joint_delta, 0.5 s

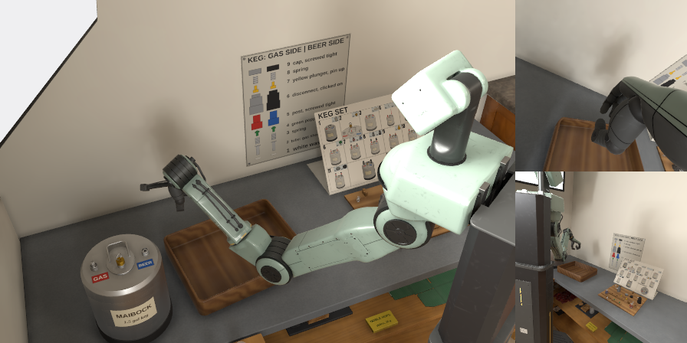R joints -14 40 93 -33 -106 41, 740 63 1001, 5 -1 -100, 72 -70 4, 5, tips 22 39 128, 24 74 131, 8 52 89, -13 49 80. Torso joints 590. Base. Camera -234 819 2115, 51 -58 -64, -76 -64 -3

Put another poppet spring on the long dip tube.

R605405635548495417501t500500500i500500500m500500500r500500499 B500500500
